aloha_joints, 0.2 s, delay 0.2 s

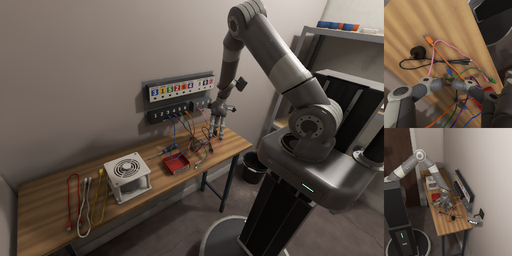R joints 79 48 -30 110 -115 -43 -10, -35 -509 955, 11 -6 -99, 59 81 1, 14, tips 0 -20 158, 30 125 157, 0 18 160, -30 124 157. Torso joints 918. Base. Camera 658 162 1562, -52 -66 -55, -81 58 7
[1.384, 0.834, -0.531, 1.918, -2.015, -0.746, -0.170, 0.09, 0.000, -0.020, 0.158, 0.030, 0.125, 0.157, 0.000, 0.018, 0.160, -0.030, 0.124, 0.157, 0.918, 0.000, 0.000, 0.000]

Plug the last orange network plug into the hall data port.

[1.406, 0.873, -0.509, 1.841, -2.139, -0.801, -0.522, 0.10, 0.000, -0.020, 0.158, 0.030, 0.125, 0.157, 0.000, 0.018, 0.160, -0.030, 0.125, 0.157, 0.918, 0.000, 0.000, 0.000]
